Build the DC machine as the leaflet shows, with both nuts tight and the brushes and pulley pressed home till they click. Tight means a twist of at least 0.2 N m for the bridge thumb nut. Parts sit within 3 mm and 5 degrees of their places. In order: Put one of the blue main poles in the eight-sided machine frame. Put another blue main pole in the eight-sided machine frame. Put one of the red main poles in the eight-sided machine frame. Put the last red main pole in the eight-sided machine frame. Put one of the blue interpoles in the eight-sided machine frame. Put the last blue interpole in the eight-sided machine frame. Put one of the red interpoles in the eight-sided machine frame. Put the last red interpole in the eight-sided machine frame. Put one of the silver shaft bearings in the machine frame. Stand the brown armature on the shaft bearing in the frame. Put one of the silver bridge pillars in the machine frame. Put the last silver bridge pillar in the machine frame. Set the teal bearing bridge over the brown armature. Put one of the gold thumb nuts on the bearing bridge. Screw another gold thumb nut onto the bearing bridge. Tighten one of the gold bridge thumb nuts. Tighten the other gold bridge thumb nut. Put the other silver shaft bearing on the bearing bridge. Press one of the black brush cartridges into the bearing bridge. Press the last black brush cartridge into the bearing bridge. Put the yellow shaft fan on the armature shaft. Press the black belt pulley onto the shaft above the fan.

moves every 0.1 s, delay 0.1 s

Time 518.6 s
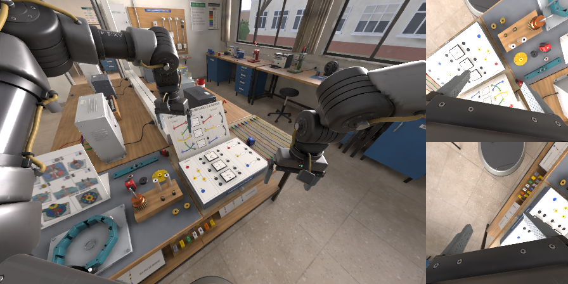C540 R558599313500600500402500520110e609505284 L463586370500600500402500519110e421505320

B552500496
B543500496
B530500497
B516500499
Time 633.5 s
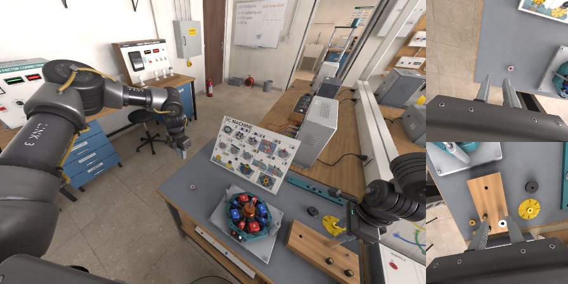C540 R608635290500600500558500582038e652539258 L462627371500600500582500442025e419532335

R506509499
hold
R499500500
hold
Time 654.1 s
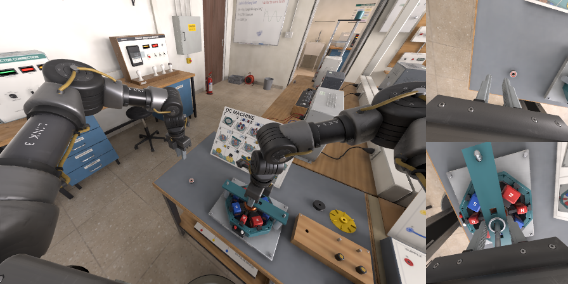C540 R539633319500600501558500582042e593535309 L463627371500600500582500442025e419532335

hold
hold
hold
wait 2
R500492500 L498496495
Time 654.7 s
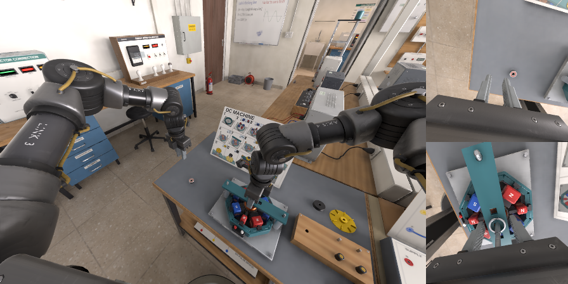C540 R539633319500600501558500582054e593536309 L463627371500600500582500442025e419532335

R500483500 L496492488
R503472499500498500500 L494486478
R508465498500495500490 L492482470
R517468497500490500500 L490478464
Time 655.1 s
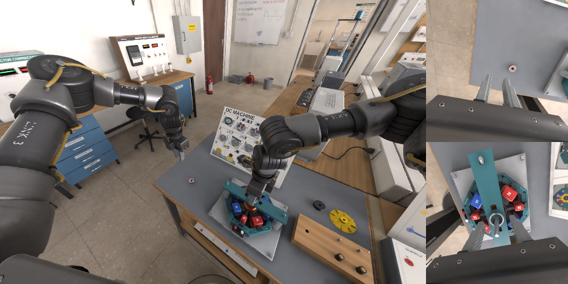C540 R541623318500600501555500583054e595528306 L460623363500600500582500442025e413528332

R527478496500486500500 L490476461
R538493496499483500500 L490476461
R546505496499481500500e538500481 L490478462e479482484
R550514495500480500500 L492484468
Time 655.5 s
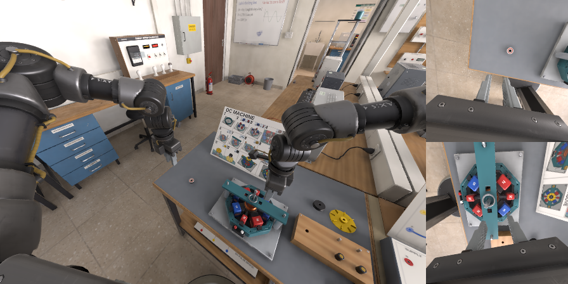C540 R552618317499600500538500592044e604524301 L457614349500600501582500442025e405523328

R551517494500479499500 L493491473
R550519494500479499500 L495500482
R548521495500480500500 L497506491
R544523496500482500500 L499506497
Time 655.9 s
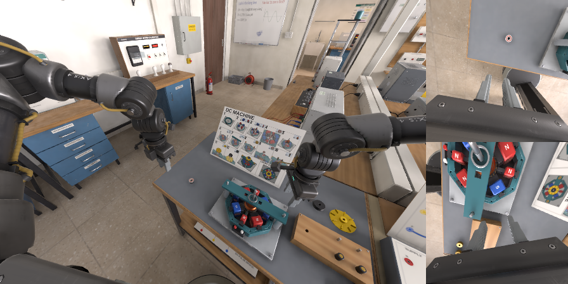C540 R575626315499600500506500600044e624530291 L454612340500600500582500442025e399520324

R538525497500485500500e523516484
R525523497500489499500
R511517499500493499500
R502510500500496499500
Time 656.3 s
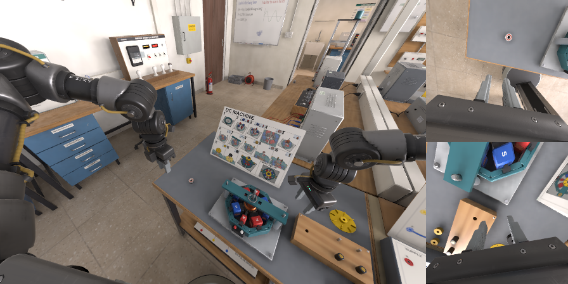C540 R586636314500600500489500599044e631536286 L454612339500600500582500442025e399520324

R500504500
R500500500
hold
hold
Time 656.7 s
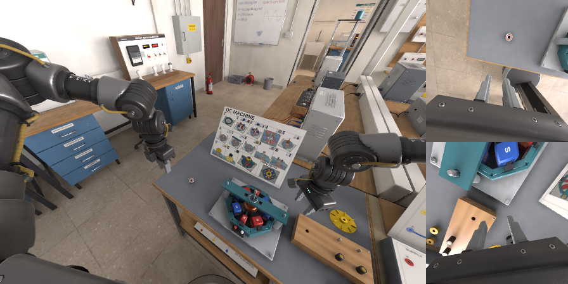C540 R586637314500600500488500599044e631536287 L454612339500600500582500442025e399520324

B500500497
B500500488
B500500474
R502500499 L502500500 B500500461
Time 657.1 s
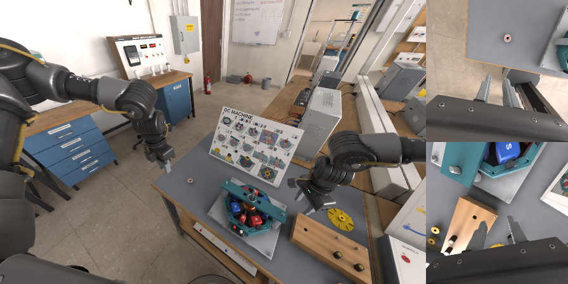C540 R587636314500600500488500599044e631536288 L454612339500600500582500442025e399520323

B500500448
B500500438
R501500499 B500500430
L501500500 B500500424
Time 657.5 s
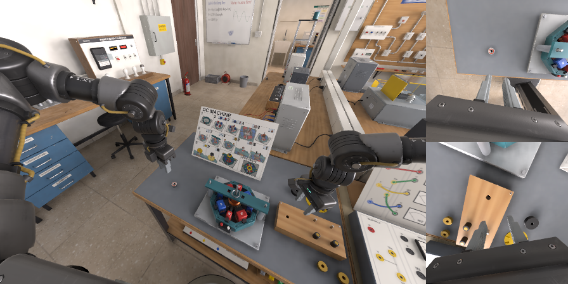C540 R587637313500600500488500599044e629536290 L454613339500600500582500442025e397520322

B500500422
B500500422
B500500424
B500500428
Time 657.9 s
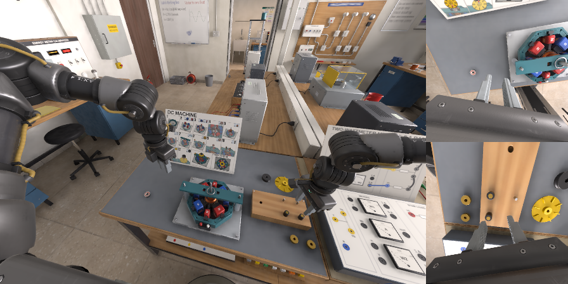C540 R587637313500600500488500599044e629536290 L454613340500600500582500442025e396520322

B500500436
B500500444
B500500455
L498500499 B500500468
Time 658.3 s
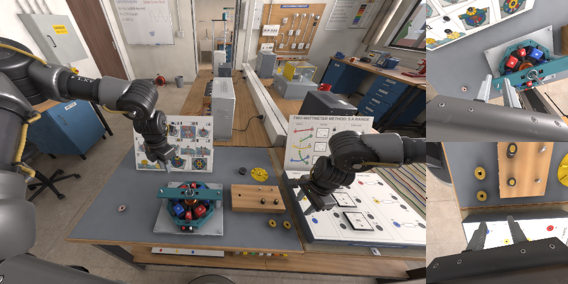C540 R587637313500600500488500599044e630536289 L454613340500600500582500442025e398520323

B500500482
R498499501 B499500497
L498500500 B495500512
B489500529
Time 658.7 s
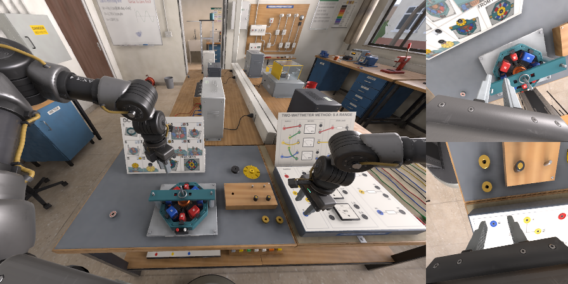C540 R586637314500600500488500599044e631536286 L454613339500600500582500442025e400520325

R498499499 L498499498 B483499544
R497499499 L497499497 B477499557
B473498565
L498499499500499500500 B471498571
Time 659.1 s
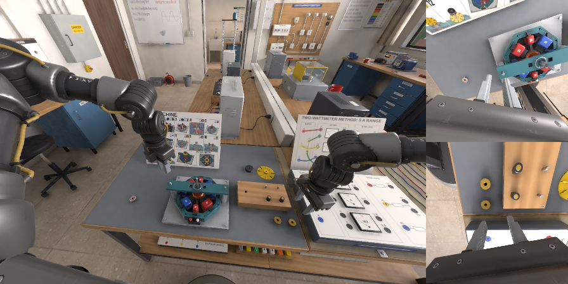C540 R586637314500600500488500599044e633536285 L453613339500600500582500442025e402520328

B470498575
B471498573
B472498570
B475498562
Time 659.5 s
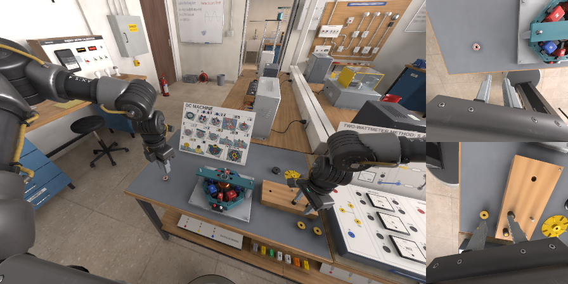C540 R586637314500600500488500599044e633536285 L453612339500600500582500443025e402520328

B479499550
R501500500 B485499536
L503500501 B491500521
R503501501500500501500
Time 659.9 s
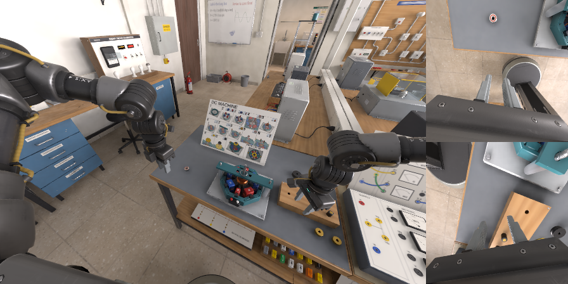C540 R586636314501600500488500599044e632536287 L454612339500600500582500443025e401520326

R502501500 L503501502500501500500
hold
R500500500 L500500500
hold
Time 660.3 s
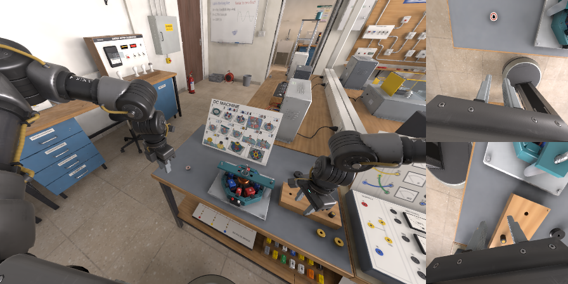C540 R586637313500600500488500599044e631536286 L454613339500600500582500442025e399520324

hold
hold
hold
R504502496
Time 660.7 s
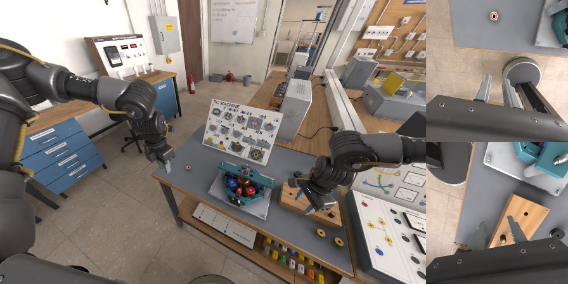C540 R586637314500600500488500599044e631536286 L454612339500600500582500442025e399520324

R509505491
R516508485500499500500
R522512480
R527515475500498500500e526520473
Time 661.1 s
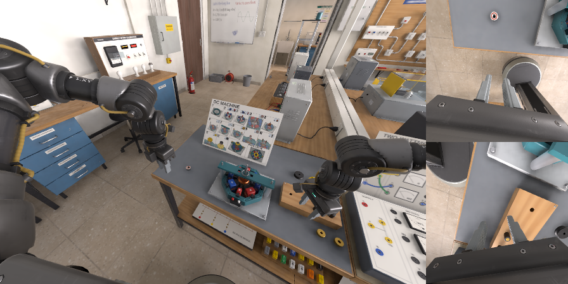C540 R592640308500600500487500599044e637539281 L454612339500600500582500442025e399520324

R529517472e527523469
R527518475
R522518480500499500500
R513517488
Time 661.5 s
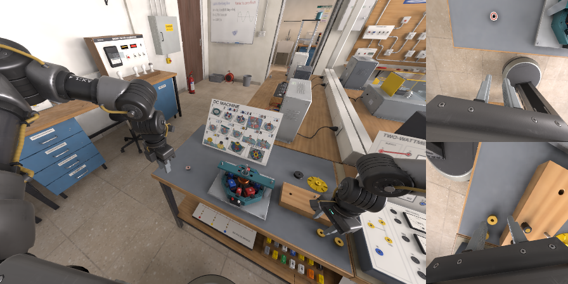C540 R603647298500600500485500599044e646547269 L454612339500600500582500442025e399520324

R506514495
R501508498
hold
R500500500
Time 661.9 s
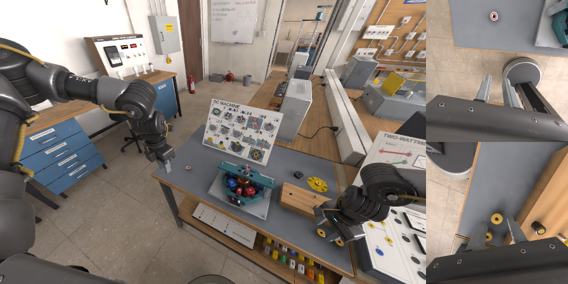C540 R604651297500600500485500599044e648550268 L454612339500600500582500442025e399520324

hold
hold
R500506500500499500500
R500512500
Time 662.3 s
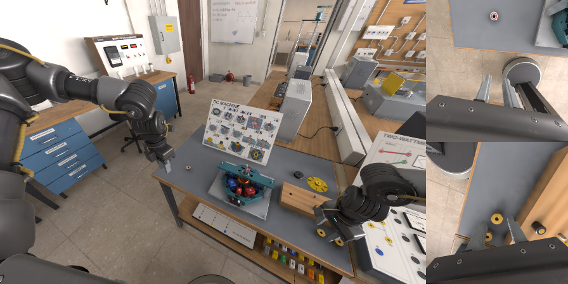C540 R605651297500600500485500599044e648550268 L454612339500600500582500442025e399520324

R500516500
R500514500501500500500
R500509499
R500503500
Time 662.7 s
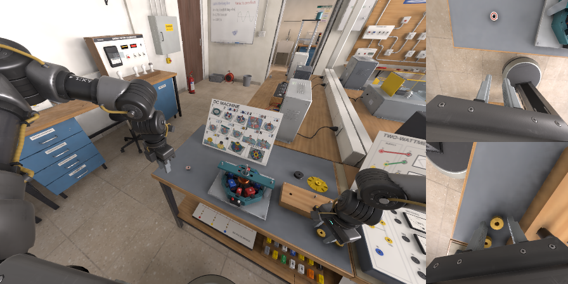C540 R605657297500600500484500599044e647553269 L454612339500600500582500442025e399520324

hold
R500500500500500500460
R500500500500500500460
R500500500500500500460
R500499500500500500465
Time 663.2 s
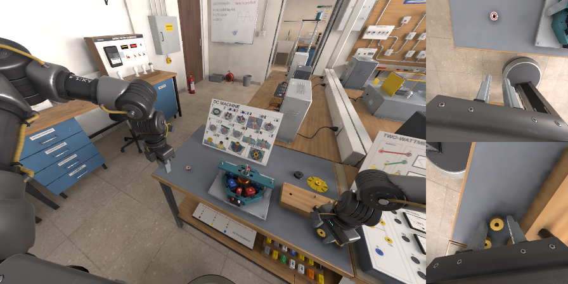C540 R605657297500600500484500599035e647554269 L454612339500600500582500442025e399520324

hold
hold
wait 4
R499492500
R498483501
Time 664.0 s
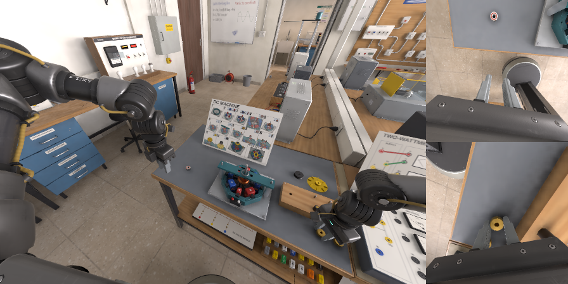C540 R605657297500600500484500599027e647554269 L454612339500600500582500442025e399520324

R493472505
R486466509
R475466517500499499500
R466470523
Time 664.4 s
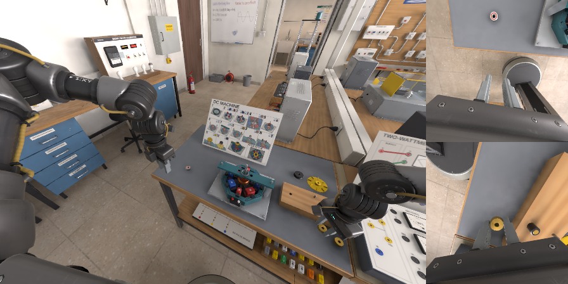C540 R602647299500600501484499599027e646548270 L454612339500600500582500442025e399520324

R461473527499498500500
R460474528499498500500
R460474528500498500500
R460474527501498500500
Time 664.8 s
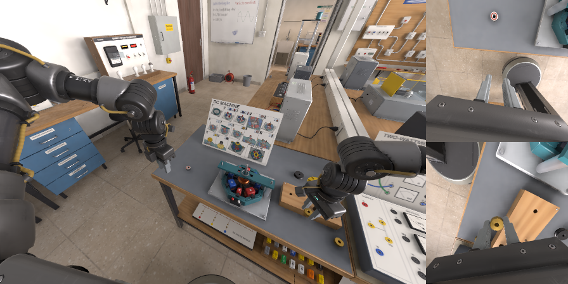C540 R587635309500600500482500598027e635540283 L454612339500600500582500442025e399520324

R460474527501497500500
R461474527500497500500
R460474527e463479521
R460474527500498501500e461478518
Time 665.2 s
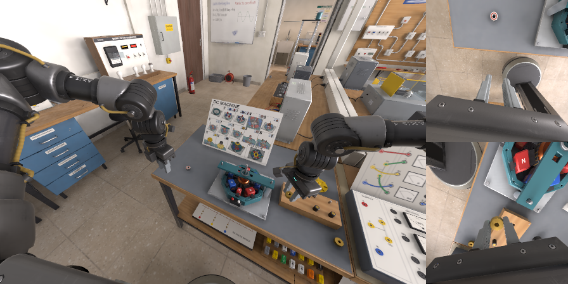C540 R571625320501600500478500598027e620533295 L454612339500600500582500442025e399520324

R460474527501497501500e457473515
R461474527501497500500e456475513
R461475527501497500500e455480512
R460477528500497500500e455486511
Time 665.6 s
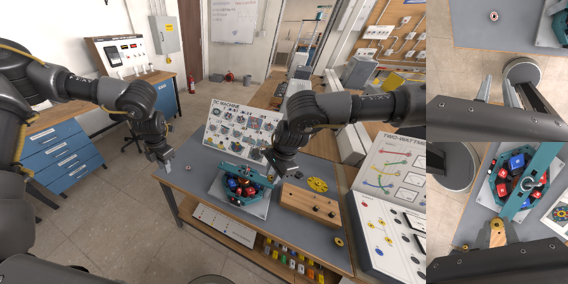C540 R553613333500600501474499597027e599521303 L454613339500600500582500442025e399520324

R461482528500497500500e455491511
R461490527e455497511
R461501527501498500500
R460511528501497500500
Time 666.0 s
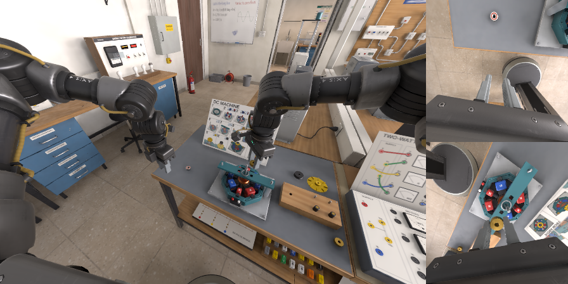C540 R538607343500600500471500596027e584519306 L454613339500600500582500442025e399520324

R459517529
R459520529501498500500
R461521527
R467522523501499501500
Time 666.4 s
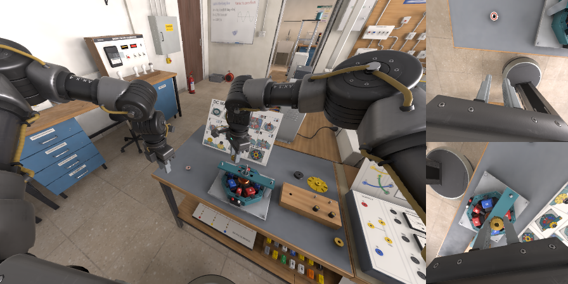C540 R522613354500600500468500595027e562526310 L454613339500600500582500442025e399520324

R478521515
R490518508
R498511503
hold
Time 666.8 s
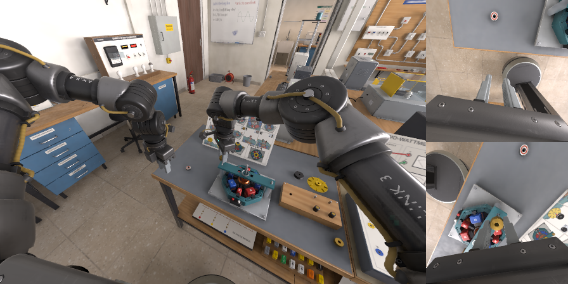C540 R512621361500600501467499595027e548535311 L454613339500600500582500442025e400520324

hold
R500500499
hold
R500502500
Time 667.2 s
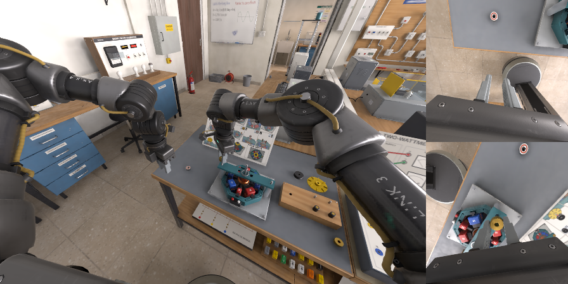C540 R512622361499600501468499595027e548535312 L454613339500600500582500442025e399520324

R501504500
R501506500499499500500
R500507500
R500506500
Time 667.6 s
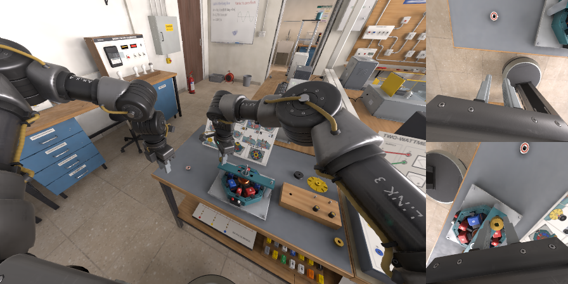C540 R512624362499600501467499594027e548537312 L454613339500600500582500442025e399520324

R500505500
R500505500
R500507500
R500507500
